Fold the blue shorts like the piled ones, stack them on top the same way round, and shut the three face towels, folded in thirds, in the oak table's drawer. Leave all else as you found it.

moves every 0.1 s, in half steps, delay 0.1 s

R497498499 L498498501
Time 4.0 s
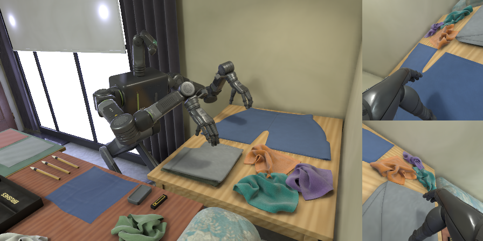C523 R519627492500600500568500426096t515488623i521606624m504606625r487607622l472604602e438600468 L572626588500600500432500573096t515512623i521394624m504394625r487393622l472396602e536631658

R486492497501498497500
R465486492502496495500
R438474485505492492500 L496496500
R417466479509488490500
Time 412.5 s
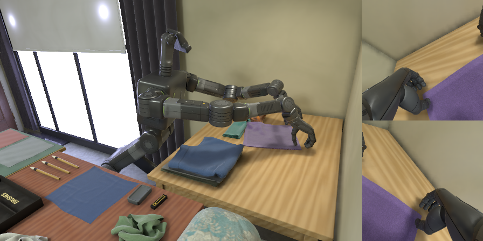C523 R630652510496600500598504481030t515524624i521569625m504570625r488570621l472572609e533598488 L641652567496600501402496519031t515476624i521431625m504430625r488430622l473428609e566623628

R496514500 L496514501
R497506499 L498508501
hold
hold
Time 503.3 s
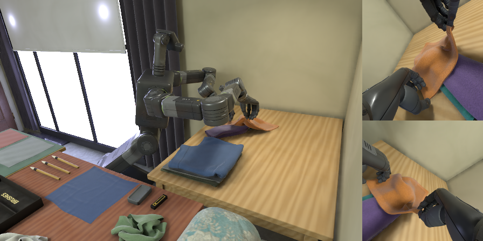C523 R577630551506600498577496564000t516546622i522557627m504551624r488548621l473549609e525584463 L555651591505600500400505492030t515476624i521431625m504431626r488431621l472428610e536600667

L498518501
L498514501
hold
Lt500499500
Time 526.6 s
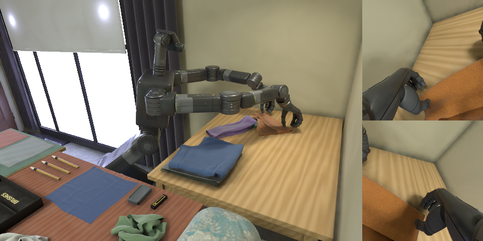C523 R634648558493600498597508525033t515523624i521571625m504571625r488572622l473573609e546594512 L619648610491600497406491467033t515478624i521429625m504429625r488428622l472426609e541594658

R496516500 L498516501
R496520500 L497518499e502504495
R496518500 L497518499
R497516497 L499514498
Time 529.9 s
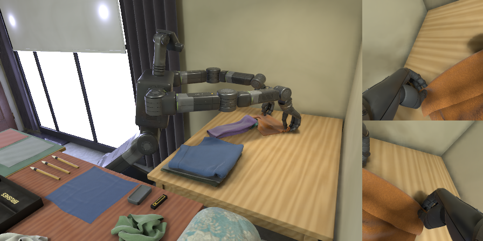C523 R632653558481598495595520525000t519546620i517563626m503559625r488556622l473558609e545597526 L617653610476597491409474468000t517454620i524440626m505441625r488447622l472445609e542597653

R493506494 Lr500501500
R492500497m501489495l500499500 L494498500502500499500
R490492495498500501500t501529482i501473489r500499500 L490490502503500497500
R483480494499500498500e506480444 L484476502504500494500i500527488m500513494
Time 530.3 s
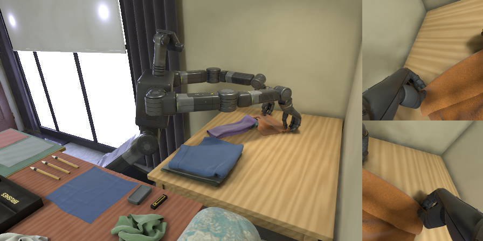C523 R632653558480598495595520524000t520546620i519563626m504559625r488555622l473557609e545596525 L617653609476597491409475468000t515454620i519439626m505442625r488448622l472445609e542597654

R478466493500500496500 L480464497505500490500t506470482i501527488
R473460491502500495500t501530482m501488495 L477458496504500488500l500501500
R474462493503500492500 L476462494504500488500m501514494
R473466491503500492500r500499500l500499500 L474466495504500488500
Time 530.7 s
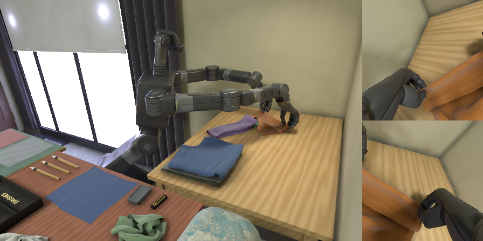C523 R628648557483598495595517525000t520547620i519564626m504559625r488554622l473557609e546592514 L614647609483598494407482467000t515454620i520439626m504441626r488448622l472446609e541594658

R471466492503498490500i501471488 L474466493505500490500e490478519
R467468492505498490500t501530481 L469468493505500490500t505469481
R466472490504498488500i501471488 L467470492505500490500m501514493
R466482490504498488500 L464476490506500487500
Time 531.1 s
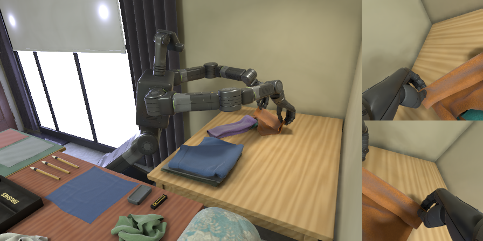C523 R623641556491600498596509526000t520547621i518564626m504559625r488554622l473556609e543586498 L609641608491600497406491467000t515454620i520438626m504441626r488448622l472446609e538590663

R464488490504498488500m500487494 L464482490506500487500i499528488r500501500
R462494491504498488500 L461488489506498487500
R460498490504498488500m501487494l500499500 L460490490504498488500
R460498490504498488500r500499500 L457492489504498488500t505469481
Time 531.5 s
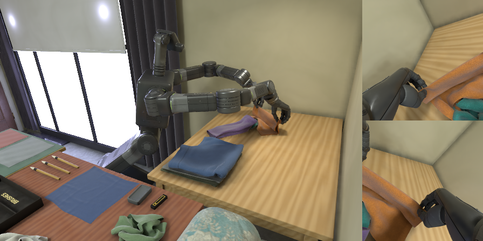C523 R616640554500600500596500528000t521547620i520564627m503558625r488553622l473555609e540584488 L602638606500600500406500466000t516454621i522439627m505441626r488449622l472446609e537589666

R460498490506498487500 L458494491504498488500
R460502492504498488500 L460498490504498488500l500501500
R462508491504498488500i499470487 L460504490505498490500m500515493e500498500
R464516490503498490500 L461510489505498490500
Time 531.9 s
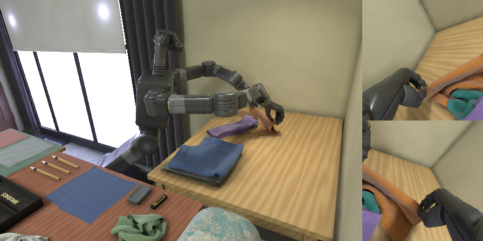C523 R610640553508600502595492529000t522548620i520564627m504559626r488553622l473555609e537584481 L595638605508600502407508465000t516453621i522438627m504441626r488449622l472447609e536589668

R467522492503498490500 L464514490505498492500
R472522494503498492500 L471516492503498492500i497529487r500501500
R479520495502498495500 L478514493502498495500
R488512496 L487508499
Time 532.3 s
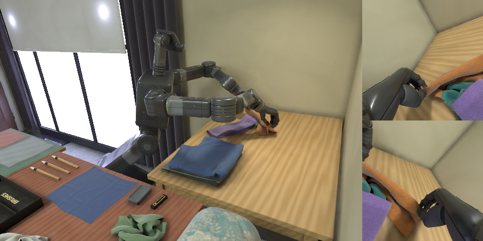C523 R605644551514599505594485530000t523548620i522564627m505559626r488553622l473555609e534587475 L590641603514599505408515464000t516453621i522438627m503442626r487449622l472447609e536589668

hold
Lt505469481
hold
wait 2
R493498498502500495500 L493498498502500495500
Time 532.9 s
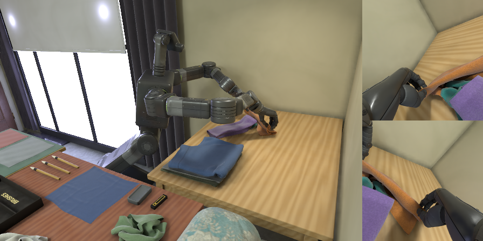C523 R604646551514599505594485530000t523548620i522564627m505559626r488553622l473555609e534588474 L589642603514599505408515464000t515453621i521438627m503442626r487449622l472447609e536590668

R486500497503500490500 L486500497503498492500
R478504493503498486500 L476502494506498487500
R476504492505498485500e484514476 L474502495507496484500
R474508493506496483500e481518473 L474506495509496484500
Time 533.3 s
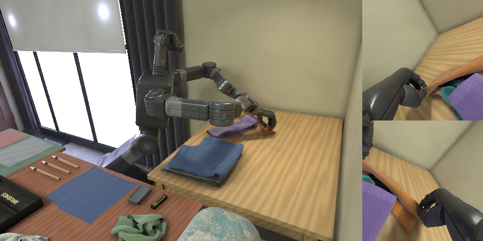C523 R601646550521598506593479530000t523548620i522564627m505559626r488553622l473555609e532590471 L586642603520598508409521463000t515453621i521438627m503442626r487449622l472447609e537591667

R474510495506496483500 L476506494507496484500
R479514495505496485500 L481508495505498485500
R486510497505498490500 L486506497504498488500
R491506499 L491504499
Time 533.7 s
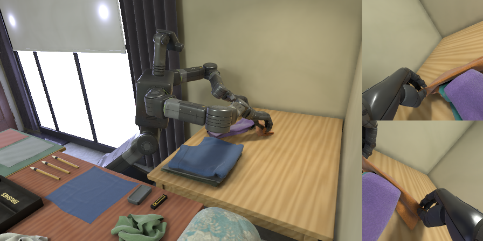C523 R597649549531594511589467532000t523548620i522565627m505559626r488553622l473555609e528595466 L582644602531594513413533462000t515453621i521438627m503442626r487449622l472447609e538593664

R496500500501500497500
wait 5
L499500503
hold
hold
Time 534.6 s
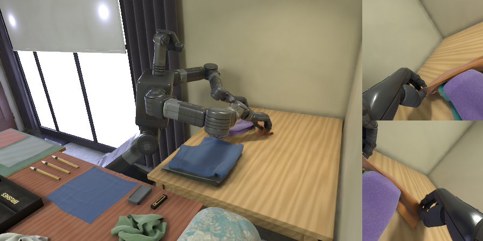C523 R597649549532594512589466531000t523548620i522565627m505559626r488553622l473555609e527595465 L582644602531594513414534462000t515453621i521438627m503441626r487449622l472447609e538593663

hold
R498492501501500497500 L498492501501500497500
R497484499500500496500 L498486501503500497500
R496480500502500495500 L500482500502500495500
R496480500502500495500 L500482500502500495500e503486497
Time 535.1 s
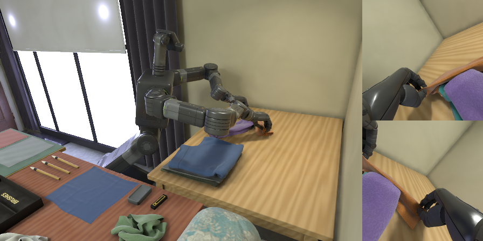C523 R597647549533593512588464531000t523549620i522565627m505559626r488553622l473555609e527595464 L582643602532594514414535463000t515453621i521438627m503441626r487449622l472447609e538592663

hold
R498494501499500498500
hold
hold
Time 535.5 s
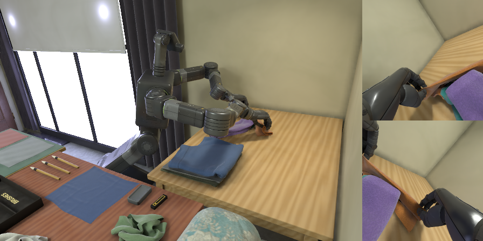C523 R597646549535593513587463531000t523549620i522565627m505559626r488553622l473555609e527595464 L583641602534593515415537463000t515453621i521438627m503441626r487449622l472447609e539591663

hold
R493500498498500505500t498525485i498472489m500488494 L494498500498500505500t505472483i498528488m502514493
R489502498497500510500t495511495i498481493m500493496r500504500l500503501 L489498500495500508500t502486494i499518493m502509496r500496500l500497500
R484502498495500515500t494487503i501496498m500504499r500511500l499508501 L484498498493500516500t500510502i499503497m501498498r500492500l500488500
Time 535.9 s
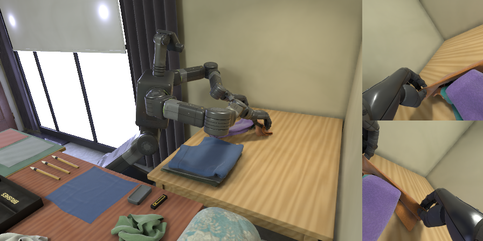C523 R596646549533594512588465532000t521549620i516564626m504558625r488553622l473555609e527595464 L582641602532594514414535463000t516453621i522438627m503441627r487449622l472447609e539591663

R481506496493500520500t494485504i504495499m500502500r500507500l500507500 L480500497492500518500t499512504i498504499m500500499l500493500
R481508496492500523500t491478504i503501499m500507500r500509500l501507500 L481502496491500521500t499519504i499499499m500495499r500492499l499491500
R481510496492500523500t493486502i502500499m500503500r500503500l500504500 L482502498491500521500t499512502i500499499m500497500r500495500l500497500
R486504497493500520500t496487501i501507500m500507500r500507500l500508500 L489498500491500521500t499512500i500493499m500493500r500491500l500492500
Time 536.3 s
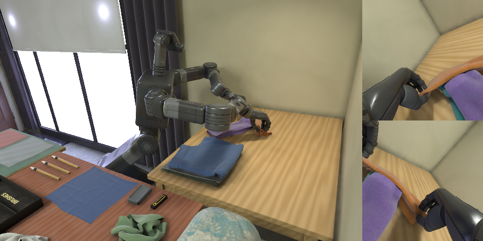C523 R592648548519598507592480533021t514528624i521563625m504565625r488564622l473564609e528590465 L578642601519598508410521461018t515470625i521438625m504437625r487439621l472436609e537591665

R493494498493500516500t500490500i500511500m500510500r500510500l500510500 L494494500492502518500t500510500i500489500m500490500r500489500l500490500
R498480501494500513500t502494500r500510500l500511500 L500484500494502513500t500508500i500489501m500489500r500489500l500489500
R503468503495500510500 L504476500495502508500m500493500r500492500
R508460503497500508500 L506470500496502506500i500497500r500496500
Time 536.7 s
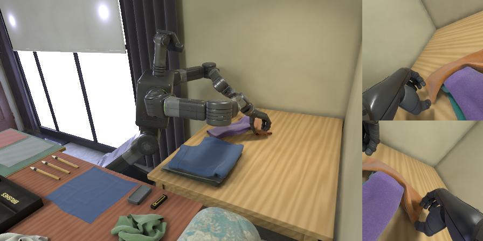C523 R591647548510599504594489534040t514519625i521573625m504574625r488574622l473575610e529587467 L577641601510599504408511461038t515480625i521427626m504427625r487427622l472425610e537591667

R508460503498500507500 L506472500497502508500e497480503
R510464503498502507500 L509474501498502507500
R512466504498502505500 L513476501498500505500
R517470504498504505500e511478522 L518480502498502505500
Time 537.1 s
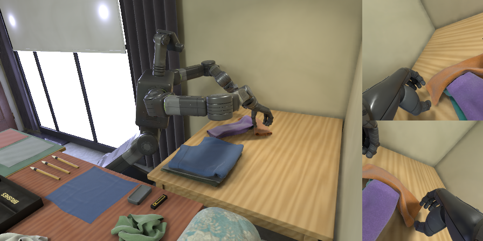C523 R593640548505600502594494533041t515519625i521574625m504575625r488575622l473577609e530583469 L579636601505600502408506462040t515481625i521426625m504426625r487425622l472424609e536587668

R519470505498502505500e511478522 L522482502498502505500
R522472507498504505500 L525482503498502505500
R524476506498502505500 L525484503
R522478507 L524484501499500503500
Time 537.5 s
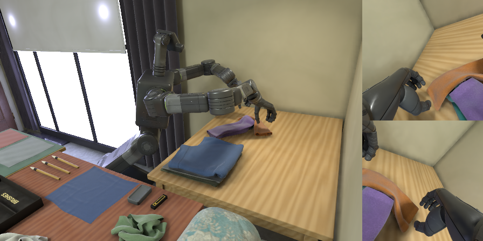C523 R597635549502600501595498531041t515519625i521574625m504575625r488575622l473577609e532579473 L584633601502600501407502463040t515481625i521426625m504426625r487425622l472424609e536586668

R517484504499502503500 L518488502499500503500
R508490503 L511492500
hold
hold
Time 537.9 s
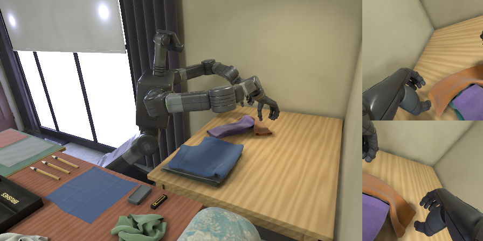C523 R600632550500600500595500530041t515519625i521574625m504575625r488575622l473577609e533577476 L587631601500600500407500463040t515481625i521426625m504426625r487425622l472424609e536586667

hold
L498498501
L500498504 B499500499
L502498506 B498500497
L504498509500498500500 B496501495
R498496501 L504496511 B495501493
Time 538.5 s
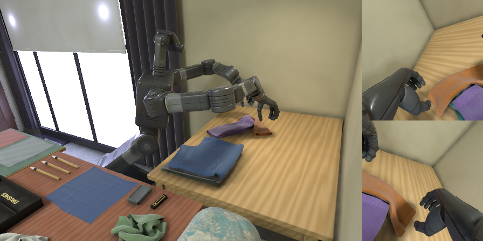C523 R599632549500600500596500530041t515519625i521574625m504575625r488575622l473577609e532577475 L587631601500600500407500464040t515481625i521426625m504426625r487425622l472424609e536586667

L507498517500496500500 B493501492
L509498518500496500500 B492501490
L512498519500494500500 B491501489
L513496523500494500500 B490502487
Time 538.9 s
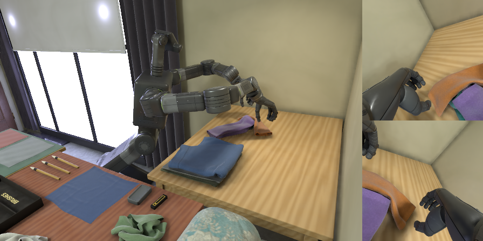C523 R596632546500600500596500527041t515519625i521574625m504575625r488575622l473577609e528577474 L587631601500600500407500464040t515481625i521426625m504426625r487425622l472424609e535586666

L516498526500494500500 B489502486
L518498530500494500500 B488502484
L519498531500494500500 B488502484
L519496531500492500500e494496511 B487502483
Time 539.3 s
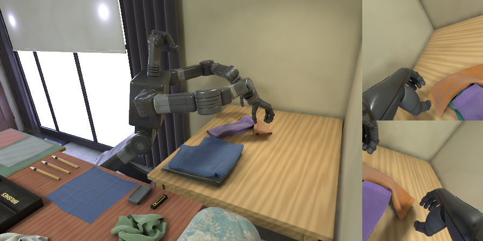C523 R589632540500600500597500523041t515519625i521574625m504575625r488575622l473577609e517577471 L587631601499600500407499464040t515481625i521426625m504426625r487425622l472424609e533587665

L519498533500492500500e494496511 B485502481
L520496535499492498500e494498511 B484502480
L521498537499492498500e492500514 B484503480
L524498540499490498500e494502511 B484503479
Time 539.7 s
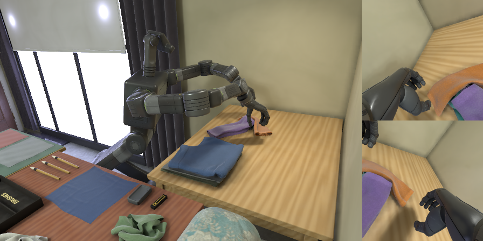C523 R581632533500600500598500517041t515519625i521574625m504575625r488575622l473577609e505577469 L587631601500600499407500464040t515481625i521426625m504426625r487425622l472424609e530586664

L527500541500490500500 B483503478
L524498540500490500500 B483503478
L524496540502490499500 B483503478
L525496542502490499500 B482503477
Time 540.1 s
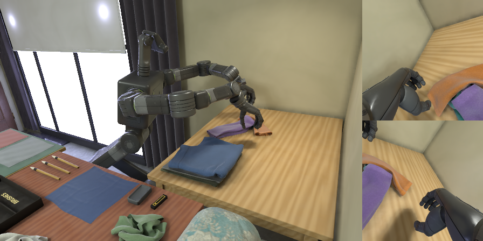C523 R573632527500600500599500512041t515519625i521574625m504575625r488575622l473577609e495577467 L587631601500600499407500464040t515481625i521426625m504426625r487425622l472424609e528586663

L525498542500490500500 B482502477
L525498542500490500500 B482502477
L525496542499492498500 B483503478
L526498539500492500500 B483503478
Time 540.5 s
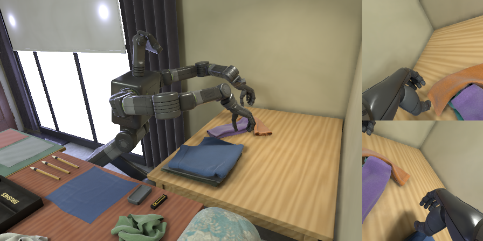C523 R561632519500600500600500504041t515519625i521574625m504575625r488575622l473577609e477577466 L587631600500600500407500464040t515481625i521426625m504426625r487425622l472424609e525587661

L525498542500490500500 B483503478
L523498538500490500500e497496508 B484503479
L523496536501492497500 B484503480
L522496534499492498500 B485502481
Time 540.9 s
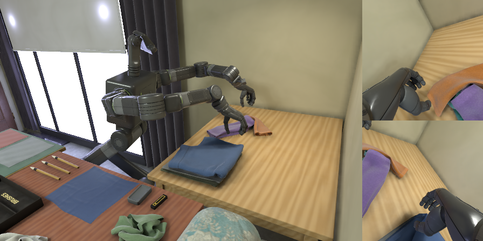C523 R551632514500600500600500498041t515519625i521574625m504575625r488575622l473577609e464577465 L587631600500600500407500464040t515481625i521426625m504426625r487425622l472424609e523587660

L520498535500492500500 B485502481
L519498531500492500500 B486502482
L518498530502494499500 B487502483
L517498528500494500500 B488502485
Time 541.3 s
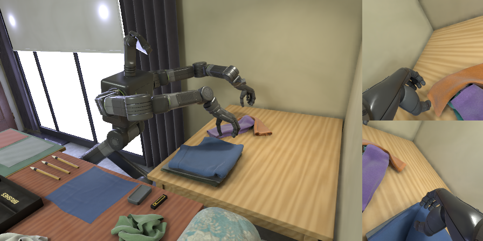C523 R543632510500600500600500494041t515519625i521574625m504575625r488575622l473577609e455577466 L587631600500600500407500464040t515481625i521426625m504426625r487425622l472424609e521587659

L516496526500494500500 B489502486
L513498523500494500500 B491501488
L510496520 B492501489
L508498516500496500500 B493501491
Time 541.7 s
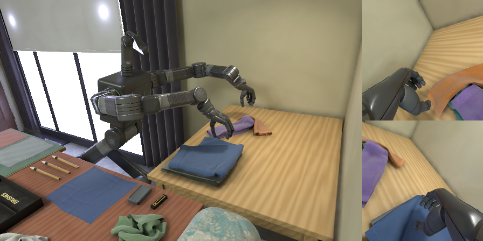C523 R536632507500600500599500490041t515519625i521574625m504575625r488575622l473577609e446577466 L587631600500600500407500464040t515481625i521426625m504426625r487425622l472424609e520587658

L507498512500496500500 B493501492
L506498510 B495501493
L503496507499498498500 B496501495
L502496506
